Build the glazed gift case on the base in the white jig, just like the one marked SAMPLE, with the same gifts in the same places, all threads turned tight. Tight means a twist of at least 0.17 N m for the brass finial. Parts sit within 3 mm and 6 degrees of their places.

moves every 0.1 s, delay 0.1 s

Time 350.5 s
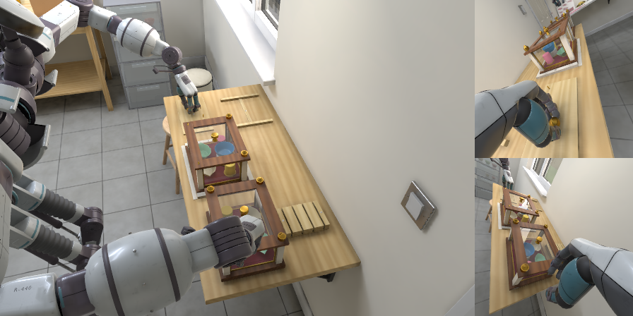C544 R503707377500600500550499586027t521534653i534582654m508581654e388651313 L441757604500600500429500571017t521460653i533422654m509422654e324660647

L505465475500492500500
L507465464500490501500t500493498i499504499
L508468459500488500500t500492498m500504499
L509472455500487500500t501491498i499505499e512492500
L509475453499487500500e519492499
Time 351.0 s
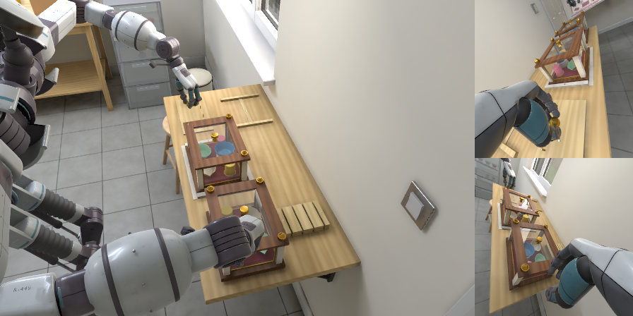C544 R503706376500600500550499586027t521534653i534582654m508581654e388651313 L444740590500600501419500559017t521459653i534422654m509422654e323656647

L509477452499487500500
L508479452500486500500
L509480451500485500500
L510480451500485500500
L509482451500485500500e546497491
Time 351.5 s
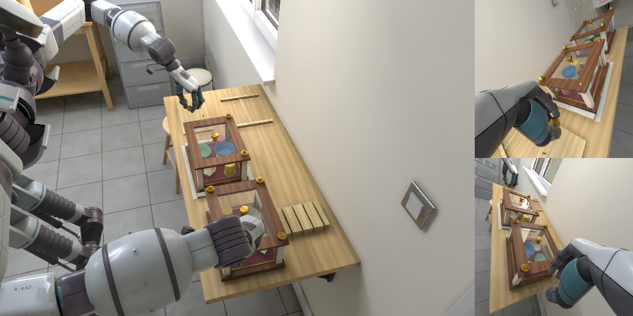C544 R503706377500600500550500586027t521534653i534582654m508581654e388650313 L449728565500600500407500536016t521459653i534422654m509423654e336654646

L509483450500484500500e551497488
L510485450500484500500e557498483
L510485449500485500500e561498478
L509487449500485500500e564498472
L510487449500485500500e565496467
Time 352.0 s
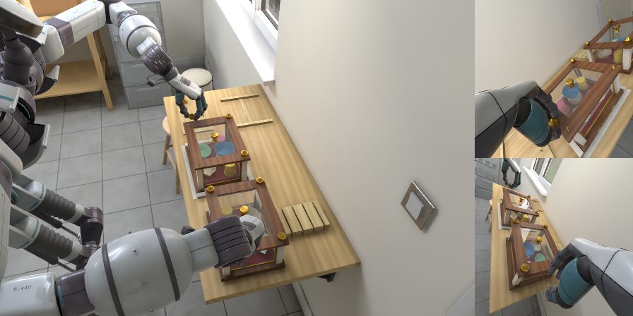C544 R503707377500600500550500586027t521534653i534582654m508581654e388650313 L454719538500600500400500508016t521459653i534422654m509423654e365653638

L510489449501485500500e566496462
L510490448501485500500e565496457
L510492448501486500500e563497450
L510492448501487500500e558498448
L510496448501487500500e554500444
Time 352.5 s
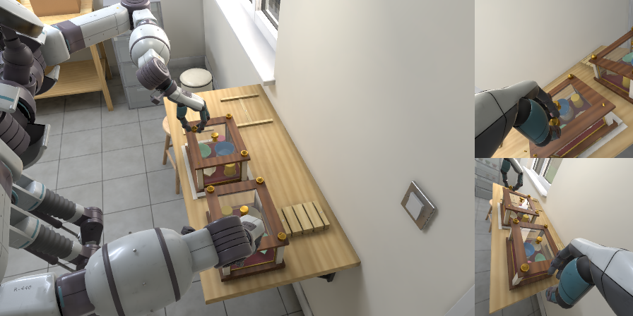C544 R503706377500600500550500586027t521534653i534582654m508581654e388650313 L459713510501600499402500480016t521459653i534422654m509423654e399651616

R500499500 L510500448501488500500e549502441
L509507450501489500500e542507443
L508514456500490500500e533511449
L505520472500493500500m499505498
L502521488500496499500
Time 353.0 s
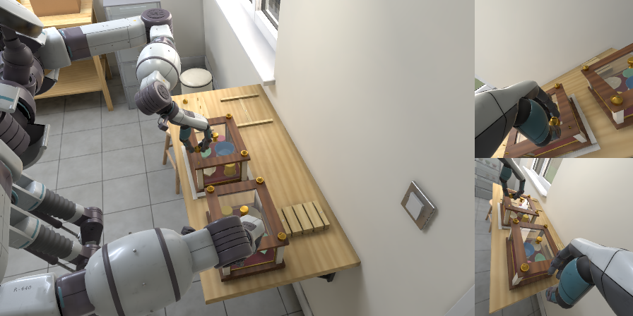C544 R503706376500600500550500586027t521534653i534582654m508581654e388650313 L464715483500600500409500459016t521459653i534422654m509423654e422654587

L500514498500498499500
hold
hold
hold
hold
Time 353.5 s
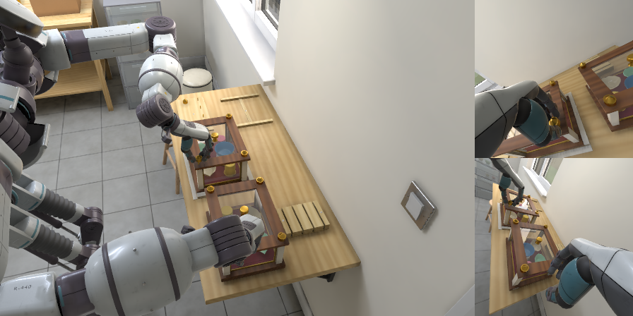C544 R503706377500600500550499586027t521534653i534582654m508581654e388650313 L464720481501600500411501455016t521459653i534423654m508423654e425658582

hold
R500500500
hold
hold
hold
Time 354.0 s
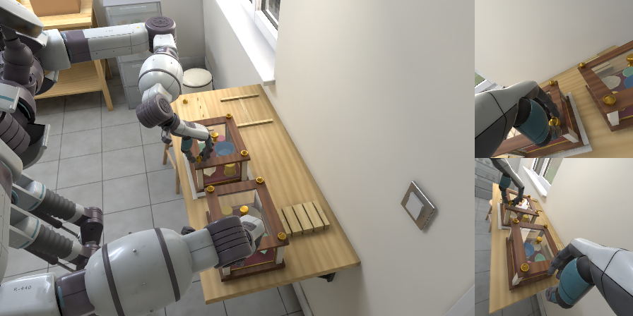C544 R503706376500600500550499586027t521534653i534582654m508581654e388650313 L464720480501600500411501455016t521459653i534423654m508423654e425658582

L499501499
L498502499
L498503500
L499503500
L500503500
L500503500
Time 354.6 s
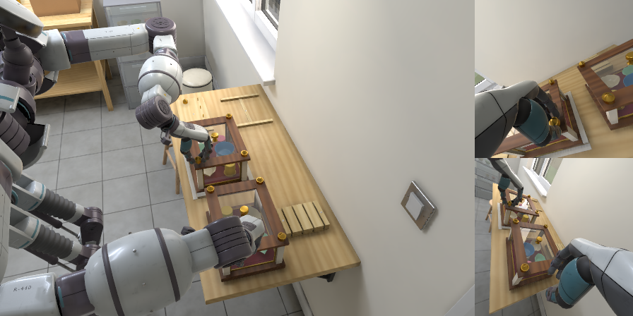C544 R503706376500600500550499586027t521534653i534582654m508581654e388650313 L464722480501600500411501455016t521459653i534423654m508423654e425659582

hold
Lt500492498
hold
hold
L501502500t500489497i499506499m500505498
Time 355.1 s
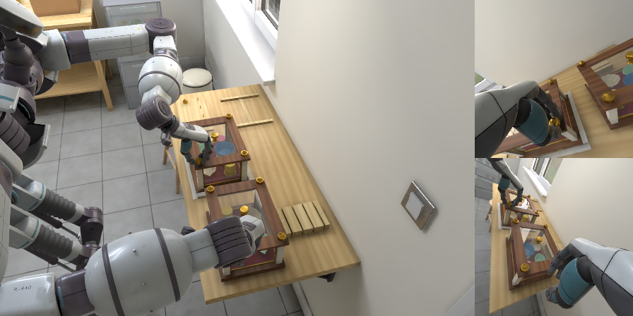C544 R503706376500600500550499586027t521534653i534582654m508581654e388650313 L464722480501600500411501455016t521459653i534423654m508423654e425660582

L501503500500501501500t500488496i499506498
L501503500500503501500i499507498m500506497
L501501500500507500500t501488497m500507498e497495507
L500500501500514500500
L500499501500522500500
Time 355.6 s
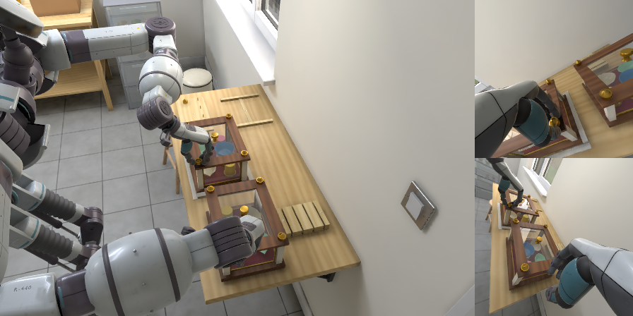C544 R503706376500600500550499586027t521534653i534582654m508581654e388650313 L464724480500600500407500462016t520460653i534424654m509424654e424659583

L500500500499536500500e480489533
L500500501499548500500
L499499501499550500500t501486496i499505499e471489541
L500500501498547501500
L500500501498543501500
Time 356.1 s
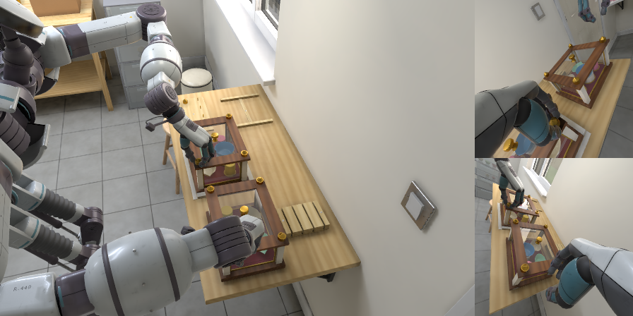C544 R503706377500600500550499586027t521534653i534582654m508581654e388650313 L464724481500600502406500535015t521459653i534423654m509424654e414654599

L500500500498537500500e487480515
L500500500498533500500
L500499500499532501500
L500499500499530501500
L500500500499529501500
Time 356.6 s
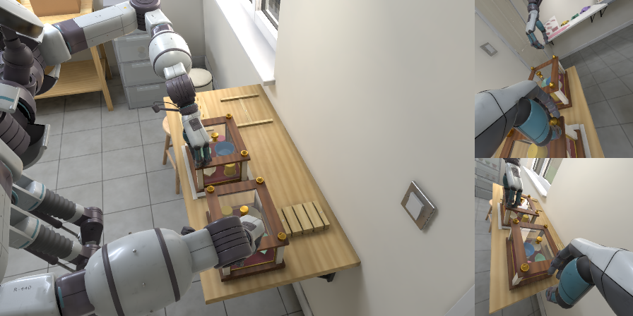C544 R503706376500600500550499586027t521534653i534582654m508581654e388650313 L464724481501600502448499585015t521459653i534423655m509424654e408645606

L500499499499529501500
L500499498500532501500e506536494
L500499498500536500500e508557488
L500499498500538500500e510564480
L500500499500534501500e512546476
